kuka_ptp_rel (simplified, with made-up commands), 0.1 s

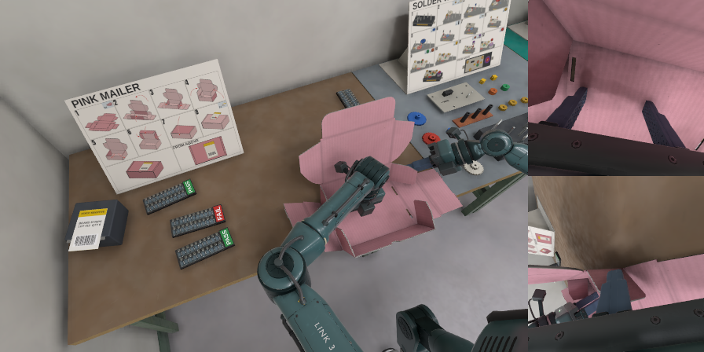R joints 35 49 -39 93 92 -56 40, 527 -192 851, 33 69 -64, -24 -60 -77, 0. L joints 71 13 -84 80 72 -89 64, 475 15 815, -1 0 -100, -4 -100 0, 79. Torso joints 361. Base. Camera 228 334 1572, 51 -15 -85, -35 -94 -5

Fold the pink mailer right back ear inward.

R: PTP_REL {A1 0.35, A2 -0.33, A3 -0.86, A4 1.92, A5 -1.79, A6 0.60, A7 2.81}
L: PTP_REL {A1 0.04, A2 0.02, A3 0.02, A4 0.10, A5 0.02, A6 -0.06, A7 0.07}
L: GRIP(80.1)
